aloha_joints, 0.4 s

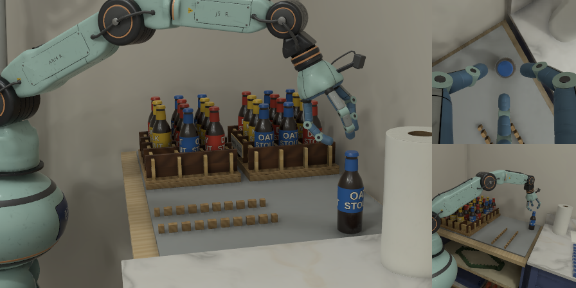R joints 29 52 40 3 57 121, 688 -377 221, 40 -21 -89, -82 -52 -25, 50, tips 0 -33 146, 29 16 147, -29 17 147. Torso joints 317. Base. Camera 226 -1505 511, 17 95 -25, 98 -18 -3
[0.509, 0.904, 0.706, 0.053, 0.993, 2.108, 0.35, 0.000, -0.033, 0.146, 0.029, 0.016, 0.147, -0.029, 0.017, 0.147, 0.317, 0.000, 0.000, 0.000]

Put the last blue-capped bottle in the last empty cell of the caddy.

[0.504, 0.944, 0.719, 0.037, 0.931, 2.123, 0.35, 0.000, -0.033, 0.146, 0.029, 0.017, 0.146, -0.029, 0.017, 0.147, 0.317, 0.000, 0.000, 0.000]
